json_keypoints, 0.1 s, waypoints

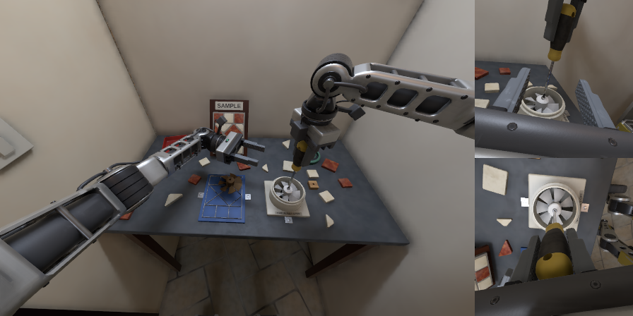R 431 -176 220, 2 -3 -100, -96 -27 -1, 33. L 480 -65 179, -40 -91 0, -91 40 0, 60. Base. Head 0 45. Camera 121 0 526, 71 0 -71, 0 -100 0
{"right": {"points": [429.2, -172.8, 340.4, 456.8, -169.3, 220.7, 405.9, -183.6, 220.2]}, "left": {"points": [528.8, 44.7, 179.2, 443.7, -48.9, 179.5, 516.8, -81.2, 179.5]}, "base": [0.0, 0.0, 0.000], "head": [-0.001, 0.785]}

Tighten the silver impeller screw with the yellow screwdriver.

{"right": {"points": [430.0, -172.6, 336.6, 452.6, -171.4, 216.8, 410.9, -181.6, 216.5]}, "left": {"points": [528.9, 43.7, 176.0, 443.7, -49.7, 178.1, 516.6, -82.1, 178.2]}, "base": [-0.1, 0.0, 0.000], "head": [-0.005, 0.782]}
